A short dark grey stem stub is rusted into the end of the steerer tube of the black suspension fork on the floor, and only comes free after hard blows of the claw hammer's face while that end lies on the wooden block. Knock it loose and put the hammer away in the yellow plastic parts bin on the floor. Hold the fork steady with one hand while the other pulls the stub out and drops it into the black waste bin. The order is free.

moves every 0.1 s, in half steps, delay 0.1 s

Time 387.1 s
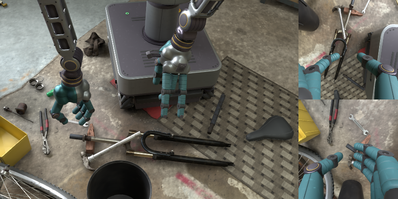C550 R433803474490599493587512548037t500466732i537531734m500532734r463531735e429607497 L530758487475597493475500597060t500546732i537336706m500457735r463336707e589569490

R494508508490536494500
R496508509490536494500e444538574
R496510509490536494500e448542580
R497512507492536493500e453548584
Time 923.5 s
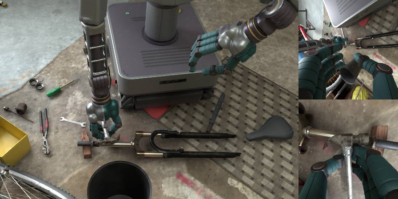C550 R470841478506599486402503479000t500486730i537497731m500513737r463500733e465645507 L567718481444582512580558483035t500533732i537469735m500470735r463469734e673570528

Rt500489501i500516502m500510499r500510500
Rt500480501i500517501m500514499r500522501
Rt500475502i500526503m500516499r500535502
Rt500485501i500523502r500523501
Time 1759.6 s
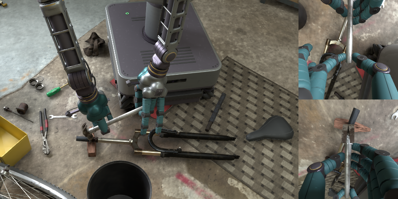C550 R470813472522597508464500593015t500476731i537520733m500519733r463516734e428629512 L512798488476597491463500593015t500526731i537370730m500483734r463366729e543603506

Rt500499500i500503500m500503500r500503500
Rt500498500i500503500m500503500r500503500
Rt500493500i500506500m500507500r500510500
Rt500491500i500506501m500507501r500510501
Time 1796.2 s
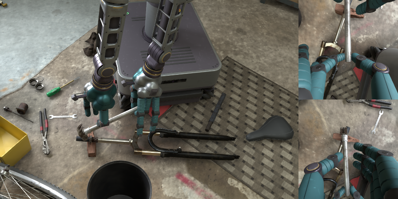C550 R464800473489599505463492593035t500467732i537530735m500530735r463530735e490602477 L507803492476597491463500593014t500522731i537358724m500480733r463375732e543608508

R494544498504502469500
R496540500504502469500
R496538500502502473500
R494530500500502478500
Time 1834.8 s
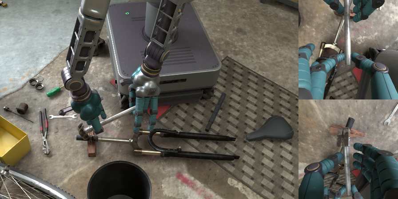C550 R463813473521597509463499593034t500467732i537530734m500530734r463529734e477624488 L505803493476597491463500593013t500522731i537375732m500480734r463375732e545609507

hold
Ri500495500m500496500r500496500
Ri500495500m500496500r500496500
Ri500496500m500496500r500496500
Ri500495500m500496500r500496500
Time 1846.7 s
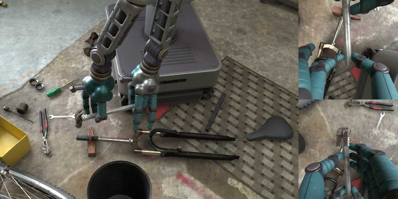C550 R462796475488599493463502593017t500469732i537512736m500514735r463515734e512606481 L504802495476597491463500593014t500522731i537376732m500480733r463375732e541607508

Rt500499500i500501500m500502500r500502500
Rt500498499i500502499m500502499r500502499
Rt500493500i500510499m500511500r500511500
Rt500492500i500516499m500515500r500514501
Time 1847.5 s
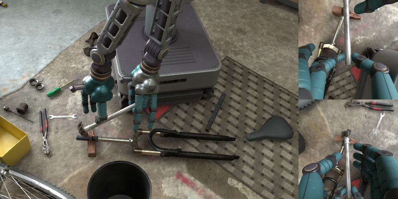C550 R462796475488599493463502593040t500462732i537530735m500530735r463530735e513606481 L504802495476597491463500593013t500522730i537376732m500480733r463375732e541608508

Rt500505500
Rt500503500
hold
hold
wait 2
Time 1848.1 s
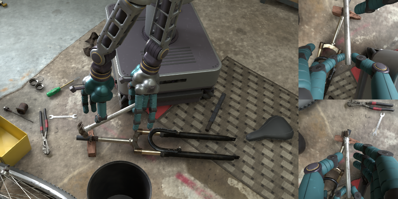C550 R462796475488599493463502593036t500466732i537531735m500530735r463531735e513606481 L504802495476597491463500593013t500522730i537376732m500480733r463375732e541608508

R499496502
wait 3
R501506503503500497500t500501500i500499500m500499500r500499500
R502514501506500492500
R502522501506500485500e377500484
R502526501508500480500e344502490
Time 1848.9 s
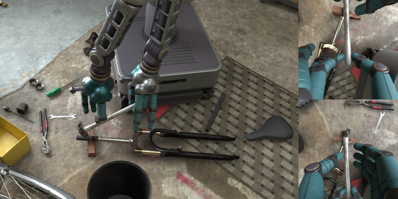C550 R462798476490599495463501593035t500467732i537530735m500530735r463530735e506606480 L504802495476597491463500593013t500522730i537376732m500480733r463375732e541608508

R503526503508500480500e329506501
R501518503508500481500e338506511
R499510497503502486500e359506518
R497508490501502487500e392512521
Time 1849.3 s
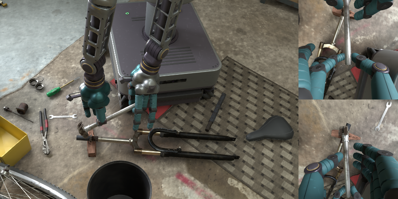C550 R463804476501600501463499593034t500467732i537530735m500530735r463530735e480607479 L504802495476597491463500593013t500522730i537376732m500480733r463375732e541607508

R497510492501502487500e438520520
R497512501503500486500e478528517
R498522506507500483500e505546519
R496528505508500481500
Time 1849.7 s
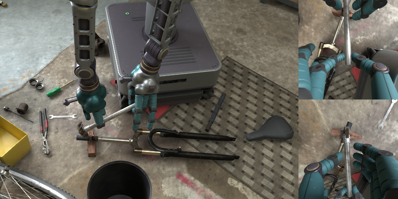C550 R462807475509600503463500593034t500467732i537530735m500530735r463530735e466609483 L504802495476597491463500593013t500522730i537376732m500480733r463375732e541607508

R498526504507500483500
R499518502505500489500
R502510501502500494500
R499504502499500497500
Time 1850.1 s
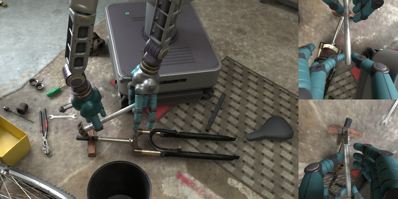C550 R462812476520597509463499593034t500467732i537530735m500530735r463530735e468620487 L504802495476597491463500593013t500522730i537376732m500480733r463375732e541607508

R499500502498500499500
Rt500501500
hold
Ri500497500m500497500r500496500
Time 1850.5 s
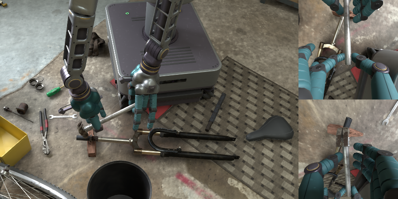C550 R462813476522597510463499593034t500467732i537530735m500530735r463530735e467622488 L504802495476597491463500593013t500522730i537376732m500481733r463375732e541607508

Rt500501500i500495500m500495500r500494500
Rt500500499i500495500m500495500
Rt500500499i500495500m500495500r500494500
Rt500499500i500495500m500495500r500494500
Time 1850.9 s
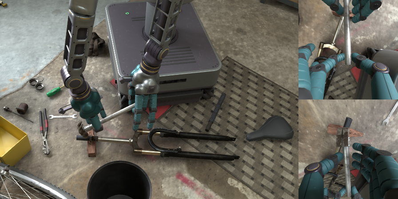C550 R462813476522597509463499593030t500467732i537526735m500526735r463525735e467621488 L504802495476597491463500593013t500522730i537376732m500481733r463375732e541608508

Ri500495500m500495500r500494500
Ri500495500m500495500r500494500
Ri500495500m500495500r500494500
Ri500495500m500495500r500494500
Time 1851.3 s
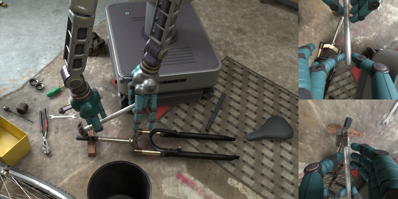C550 R462813476522597509463499593026t500466732i537520735m500520735r463518735e467621488 L504802495476597491463500593013t500522730i537376732m500481733r463375732e541608508

Ri500495500m500495500r500494500
Ri500495500m500495500r500499500
Ri500495500m500495500r500500499
Ri500495500m500495500
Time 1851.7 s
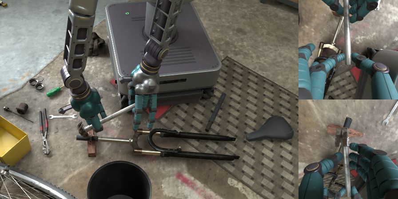C550 R462813476522597509463499593020t500466732i537515735m500514735r463514736e467621488 L504802495476597491463500593013t500522730i537376732m500480733r463375732e541608508

Rt500505499i500499499m500498499r500495498
Rt500512496i500496497m500496497r500491497
Rt500519493i500493496m500492496r500488496
Rt500519493i500492496m500491496r500488496
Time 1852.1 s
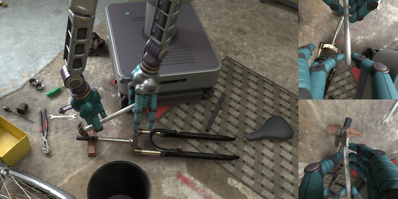C550 R462813476522597509463499593017t500467732i537512734m500513735r463514735e467622488 L504802495476597491463500593013t500522730i537376732m500480733r463375732e541608508

hold
Ri500492497m500491496
hold
hold
R501488498498502504500
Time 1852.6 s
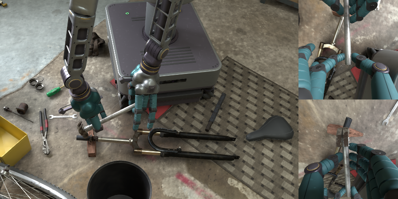C550 R462813476522597510463499593015t500469731i537511734m500512734r463513735e468622488 L504802495476597491463500593013t500522730i537376732m500480733r463375732e541607508

R499480497497502507500
R500470496492500514500
R499460497492500519500
R500448500491500522500 Lt500483493m500525490r500501500
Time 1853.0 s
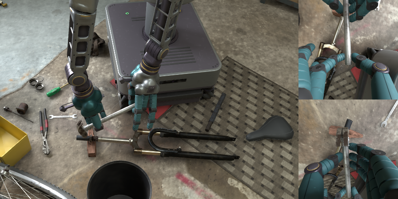C550 R462811475515599506463500593015t500469731i537511734m500512734r463513735e468617486 L504802495476597491463500593013t500522730i537376732m500481733r463375732e541607508

R502444501490502524500
R505446504490502524500e399454508
R506450502491502522500e417476518
R507456503493500517500e455486510
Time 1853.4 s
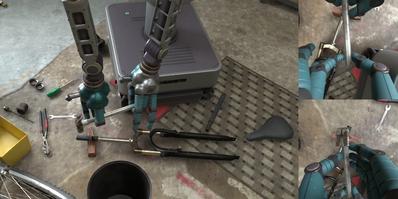C550 R461801475496600500463499593015t500469731i537511734m500512734r463513735e453605484 L503802495476597491463500593013t500522730i537376732m500480733r463376732e541607508

R506462500495500513500
R504474500495502507500
R503482499497502503500
R499490502 Lm500524490
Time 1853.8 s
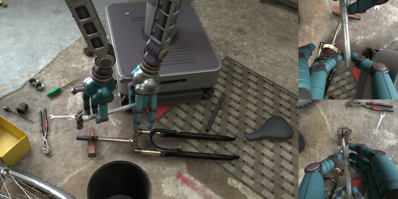C550 R462796475486599495463499593015t500470731i537512734m500513734r463511734e447602485 L504802495476597491463500593000t500515728i537376732m500491729r463376732e541607508

Ri500491496m500488495r500494498 Lt500490497m500516493
Rt500512496m500483493r500497499 Lt500507504i500460475m500492505r500460474
Rt500510497m500479492 Lt500504504m500495505
Ri500499500r500498499 Lt500502503m500496504
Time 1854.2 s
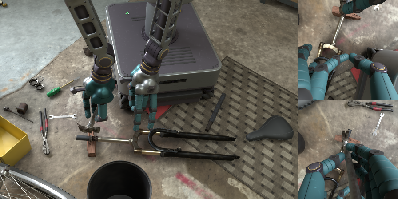C550 R462796475487599496463499593015t500475729i537503730m500518736r463502731e446602485 L504802495476597491463500593000t500516729i537355722m500490732r463357722e541607508

Rm500479492r500498500 Lt500499502m500501502
Rt500511496i500499500m500479491 Lt500497501m500504501
Rt500512496 L502494501t500503500i500499499m500495500
L513478501501502498500t500509500m500488500
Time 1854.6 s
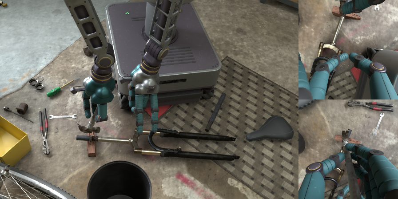C550 R462796475487599496463499593015t500474730i537502730m500517737r463500731e446602485 L504802495476597491463500593000t500517732i537336707m500489735r463336707e541607508

L523458503502504496500t500515500m500483500e482458491
Ri500499500m500477490r500499499 L534438501501506492500t500517500m500482500e465434490
L542426504505508489500i500498498e457422493
L543414505505510487500e457412493
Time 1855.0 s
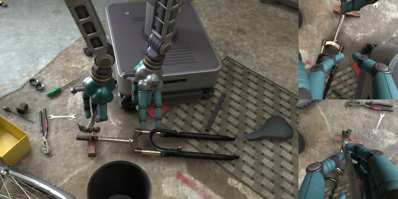C550 R462796475487599496463499593015t500475730i537502730m500517737r463499730e446602485 L509793496479597491466501594032t500531732i537337708m500471735r463336707e537599507

R501492503500500500500 L540410503506512485500
R502496505505502493500 L533412505506512481500
R505498509507504488500 L524416504506510481500i500497497
R506500507508506486500 L513436505507508483500
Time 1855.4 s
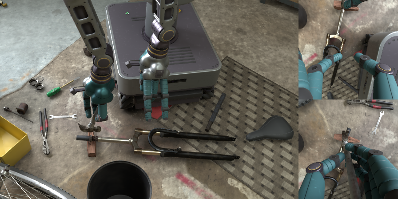C550 R462796476490599498464498593015t500474730i537501730m500517737r463499730e447601485 L517776496488599495473501596042t500536732i537338709m500466735r463336707e527580507

R507500509508504490500 L509456504507506488500
R508500516508504490500e593498467 L507468505506506492500i500496496
R504498510507504492500e642500459 L506468502503504493500
R501496503506504492500e676514466 L505468504503504493500
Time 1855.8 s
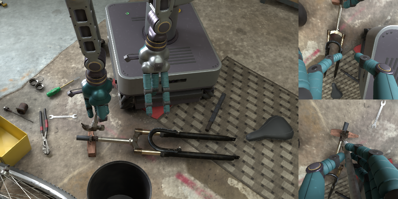C550 R465798479500600504467496594014t500474730i537501730m500517737r463499730e455600482 L519767497495600498477501597042t500536732i537339709m500466735r463336707e525570507

R499496491506504490500e658526483 L506468502503504493500
R504498500509504489500e607536498 L506474502502504494500
R505502509513506488500t500511497m500476490r500500501
R509506515512506486500
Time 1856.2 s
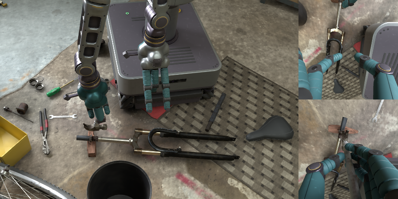C550 R465799478511599510470494595014t500474730i537501730m500517737r463499730e480604478 L520762497499600500480500598042t500536732i537339709m500466735r463336707e524564507

R508506512513506484500
R509508510511506485500t500512496i500499500m500475489r500499500 L500496500
R513512512510508487500
R517518518507508488500
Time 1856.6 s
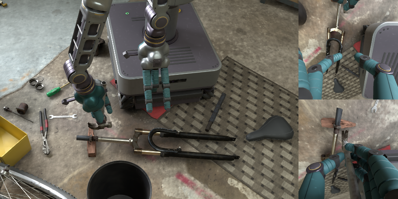C550 R468802480523595519473487595014t500474731i537501730m500516737r463499731e481612482 L520762497500600500480500598042t500536732i537339709m500466735r463336707e524564507

R518526518503508493500
R520532521500506496500
R524538521498506499500
R518542518497506501500
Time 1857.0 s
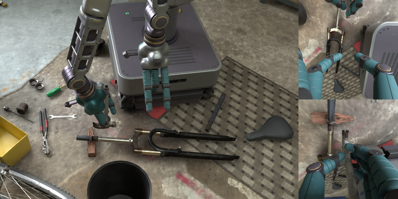C550 R473808484530593522477485596014t500474731i537500730m500516737r463498731e479622487 L520762497500600500480500598042t500536732i537339709m500466735r463336707e524564507

R513544512
R505540504
R500532500
R500518500
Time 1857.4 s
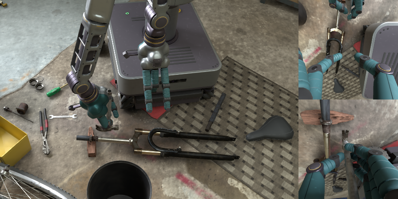C550 R475818487530593522479485596014t500474731i537500730m500516737r463498731e478632493 L520762497500600500480500598042t500536732i537339709m500466735r463336707e524564507

R498506499i500499500m500474488r500499500
hold
hold
hold
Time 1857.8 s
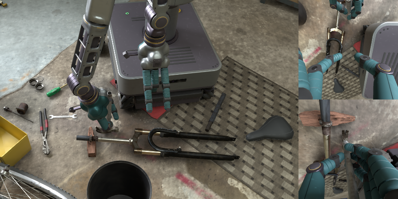C550 R475821486530593521479485597014t500474731i537499730m500516737r463498731e478635496 L520762497500600500480500598042t500536732i537339709m500466735r463336707e524564507

hold
R500496500
R500498500
R500498500
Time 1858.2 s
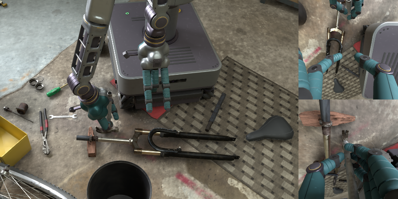C550 R475821486530593520479486597014t500474731i537499730m500516737r463497731e478635496 L520762497500600500480500598042t500536732i537339709m500466735r463336707e524564507

R500496500e486510507
R499496502e480508507
R500496500e482508506
R500496500e492510503
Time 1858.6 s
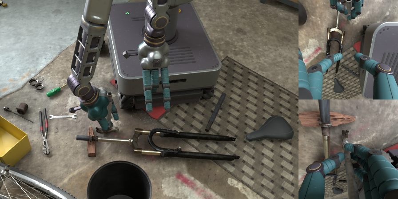C550 R475822487530593521479485597014t500473731i537499730m500516737r463497731e476636497 L520762497500600500480500598042t500536732i537339709m500466735r463336707e524564507

R500496500e497510503
R500496500e498512504
R500496500e498512506
R502498501e500512506
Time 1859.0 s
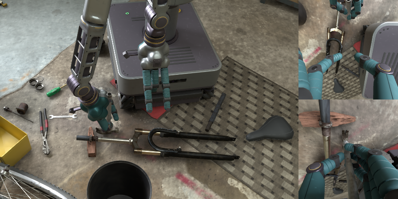C550 R475822486530593521479485597014t500474731i537499730m500516737r463497731e475637498 L520762497500600500480500598042t500536732i537339709m500466735r463336707e524564507

R500492500
hold
hold
hold
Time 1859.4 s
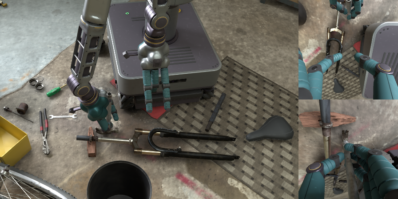C550 R475822486530593520479486597014t500474731i537499730m500516737r463497731e475636498 L520762497500600500480500598042t500536732i537339709m500466735r463336707e524564507

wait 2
R502496501
R501500503t500509497m500482492
R501500503t500503499m500493497
Rt500499500i500501500m500501500r500501500
Rt500498500i500502500m500501500r500502500
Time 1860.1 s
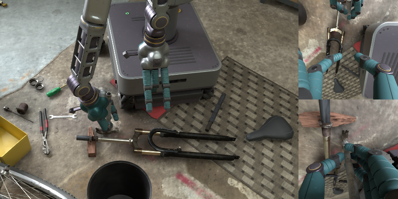C550 R475823486530593520479486597015t500474731i537499730m500517737r463497731e475637498 L520762497500600500480500598042t500536732i537339709m500466735r463336707e524564507

R502498501500500500500t500498500i500503500m500501500r500503500
Rt500497500i500503500m500502499r500503500
Rt500494500i500509501m500506499r500509501
R501496503t500488500i500518502m500510498r500522502
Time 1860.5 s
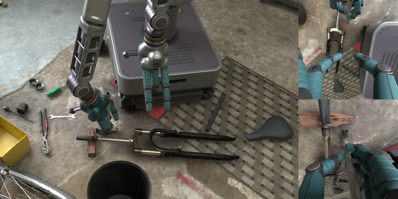C550 R475823486531593521479485597019t500471731i537502730m500519737r463500731e474638499 L520762497500600500480500598042t500536732i537339709m500466735r463336707e524564507

Rt500484500i500528503m500517498r500532503
Rt500481501i500521503m500518499r500524503
Rt500488500i500522502r500521502
Rt500494500i500514501r500513501
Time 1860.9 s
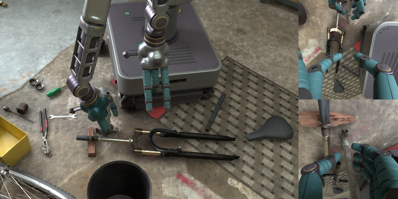C550 R475823487531593521479486597049t500457731i537526733m500534735r463528733e474638499 L520762497500600500480500598042t500536732i537339709m500466735r463336707e524564507

Rt500501500
Rt500503500
Rt500504500i500502500
Rt500504500
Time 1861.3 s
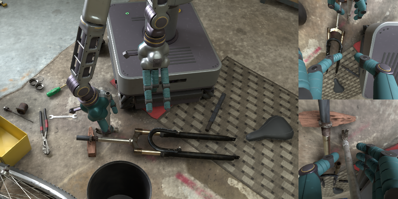C550 R475823486531593521479486597060t500453732i537540734m500541735r463540734e474638499 L520762497500600500480500598042t500536732i537339709m500466735r463336707e524564507

Rt500504500
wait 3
R482488497
R460476492
R436464487
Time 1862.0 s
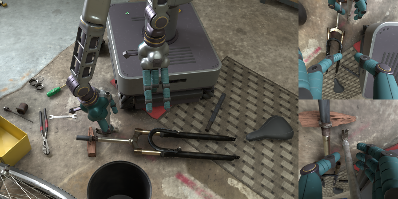C550 R474822486531593521479486597056t500457732i537541734m500541735r463540734e474637498 L520762497500600500480500598042t500536732i537339709m500466735r463336707e524564507

R424456486498500499500
R417450487498502495500
R415444487497502492500
R416440489496502490500
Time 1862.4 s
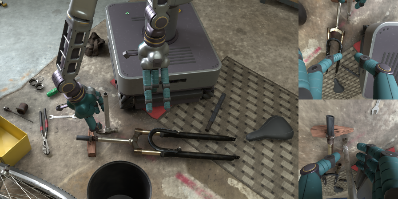C550 R460815483531593519479488597056t500457732i537541734m500541735r463540734e464631495 L520762497500600500480500598042t500536732i537339709m500466735r463336707e524564507

R418440490492502488500 L497496501
R419442491492502488500e428478512 L478498495
R425444493494502489500 L453498489
R437450491494500489500 L427500483
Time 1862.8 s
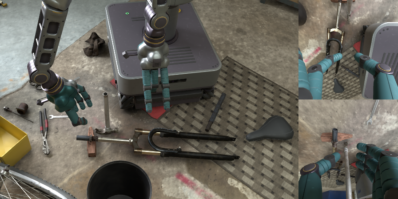C550 R443804481538592513480494598056t500457732i537541734m500541735r463541734e449622495 L519762497499600500480500598042t500536732i537339709m500466735r463336707e524564507

R446458495495500491500 L411500479
R457468495497500492500 L400502476
R467474497498500495500 L398502475
R481484499 L400500474
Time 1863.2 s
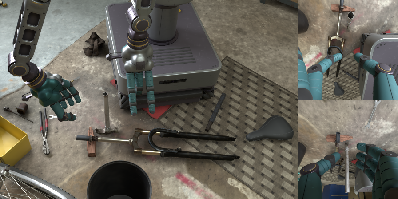C550 R431795479543590510480499598056t500457732i537541734m500541735r463541734e439619497 L502763493500600500479500598042t500536732i537339709m500466735r463336707e523567507

L406500477
L417500481
L429500484e486534514
L443500487
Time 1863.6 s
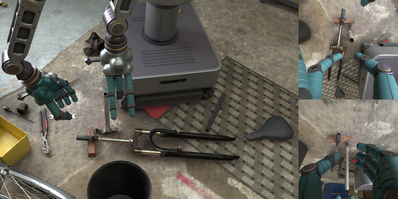C550 R429794479544589509480500598056t500457732i537541734m500541735r463541734e437618498 L483764488501600501480499598042t500536732i537339709m500466735r463336707e522575509

L457500489
L478498495
hold
L499496502
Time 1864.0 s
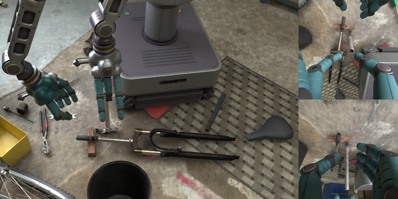C550 R429794479544589510480500598056t500457732i537541734m500541735r463541734e437618498 L473764485501600501480500598042t500536732i537339709m500466735r463336707e520579511

hold
hold
L494508510t500498499i500497497m500503499r500500501
L486520518t500496499i500500499m500507498r500505504
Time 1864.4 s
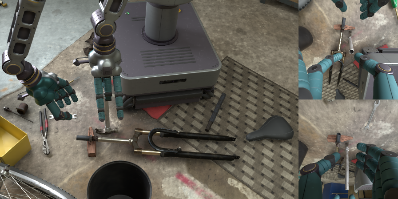C550 R429794479544589510480500598056t500457732i537541734m500541735r463541734e437619498 L473764485500600500480500598042t500536732i537339709m500466735r463336707e520579511

L486536518t500499500i500497497m500502500r500500501
L494544508t500497499i500498498m500504499r500504503
L501544503t500500501m500497501r500497497
L502538501i500496496m500498501r500498498e501548513
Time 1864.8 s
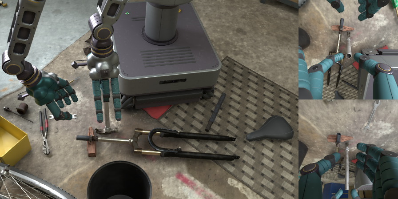C550 R429794479544589509480500598056t500457732i537541734m500541735r463541734e437618498 L471771488500600501479500598036t500534731i537342712m500470734r463338708e519586513

L500524500t500501501i500494494
L500516500i500496496
L500504500i500496496
Li500496497
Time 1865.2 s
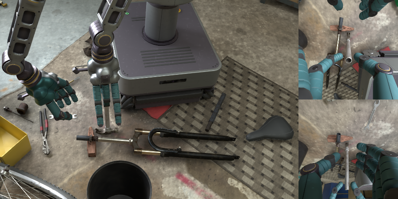C550 R429794479544589509480500598056t500457732i537541734m500541735r463541734e437618498 L471778488500600501480499598038t500534732i537344714m500468735r463336707e520594515

Li500496497
hold
Li500494494
Lt500495500i500494494m500505500
